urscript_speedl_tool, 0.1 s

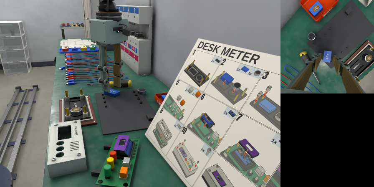R -109 290 774, 0 100 0, -57 0 -82, 54. Base. Camera 346, 1 40 92, 100 -1 0

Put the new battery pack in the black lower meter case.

speedl(in_tool([-0.003, 0.002, 0.050, 0.00, 0.00, 0.00]), a=5)
rq_move(176)
set_base([0.000, 0.000, 0.00])
